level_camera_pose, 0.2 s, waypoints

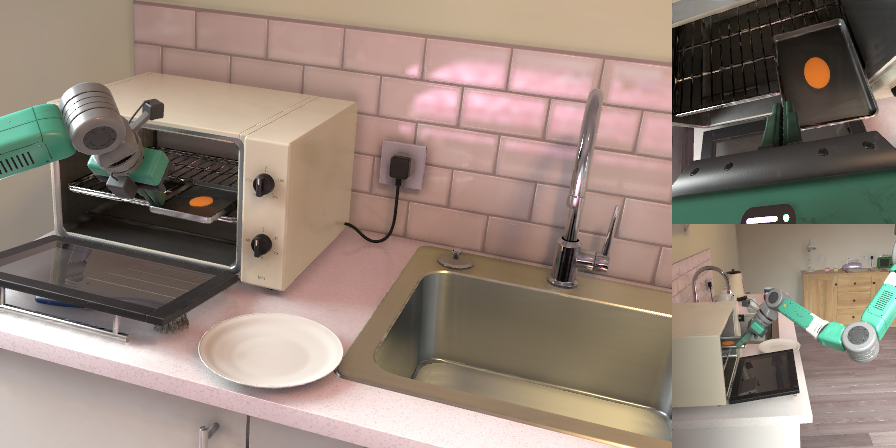R -256 449 1216, 23 72 66, 94 0 -34, 2. Base. Camera 593, 2 36 93, 100 -7 0
R436612554523572566594500466002 B500500500

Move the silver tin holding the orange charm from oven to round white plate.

R436609554523572566594500467000
